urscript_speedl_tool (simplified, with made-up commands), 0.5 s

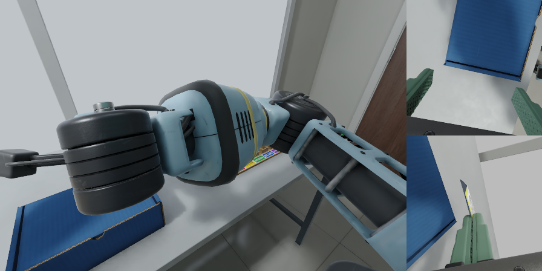R -178 193 276, -50 48 72, -27 -88 39, 0. L -353 210 209, 17 98 12, 58 0 -81, 100. Base. Head -34 30. Camera 1202, 0 50 87, 100 0 0

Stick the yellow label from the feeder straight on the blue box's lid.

right: speedl(in_tool([0.091, -0.088, 0.043, -0.01, 0.00, -0.02]), a=5)
right: rq_move(254)
left: speedl(in_tool([0.025, 0.001, 0.010, -0.01, 0.01, 0.00]), a=5)
left: rq_move(110)
set_base([0.000, 0.000, 0.000])
set_head([0.00, 0.00])
